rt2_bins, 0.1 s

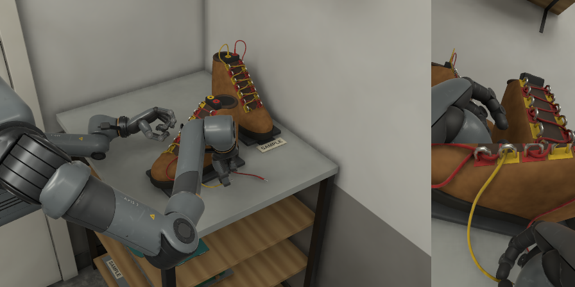R 596 -118 42, 0 -32 -95, 56 79 -27, 0, tips 17 37 107, 24 52 109, 6 45 64, -14 43 56. L 570 100 112, 39 -86 -31, -82 -17 -55, 3, tips 17 -32 107, 25 -60 109, 6 -44 75, -13 -40 67. Base. Camera -100 -944 951, 51 64 -58, 78 -62 0

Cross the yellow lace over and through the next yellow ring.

0 127 128 132 123 131 154 255 128 128 128 128 128 128 128 128 128 128 128 128 128 128 128 128 128 128 246 128 128 128 128 128 128 128 128 128 128 128 128 128 128 128
